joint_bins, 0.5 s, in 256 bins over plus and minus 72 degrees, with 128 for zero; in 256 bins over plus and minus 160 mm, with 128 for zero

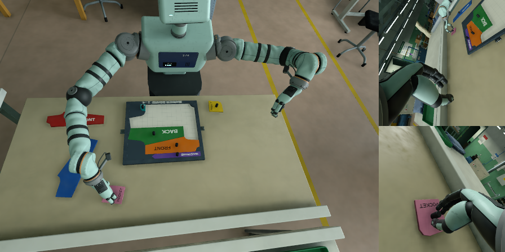R joints 74 58 -48 61 -114 66 148, 705 -312 847, 0 0 -100, 89 46 0, 19, tips 13 24 104, 20 56 105, 5 56 105. L joints 41 91 11 104 -101 95 121, 494 366 1084, 28 9 -96, -56 83 -9, 24, tips 13 -21 104, 20 -58 106, 6 -58 105. Torso joints 155. Base. Camera 852 -103 1692, -46 15 -88, 12 99 11

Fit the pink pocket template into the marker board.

127 128 128 128 128 127 128 41 128 127 128 128 121 128 128 120 128 128 128 128 128 128 128 128 77 128 128 128 128 128 128 128 128 128 128 128 128 128
